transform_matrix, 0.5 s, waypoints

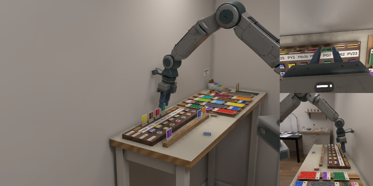R 523 -397 54, 16 -13 -98, -63 -77 0, 39. Base. Camera 756 1027 491, -8 -96 -25, -100 9 -2
matrix: 0.755 -0.635 0.163 0.523 -0.620 -0.773 -0.134 -0.397 0.211 0.000 -0.978 0.054; gripper: 0.039
base: 0.000 0.000 0.000

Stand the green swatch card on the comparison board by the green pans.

matrix: 0.755 -0.635 0.163 0.523 -0.621 -0.773 -0.134 -0.397 0.211 0.000 -0.977 0.044; gripper: 0.035
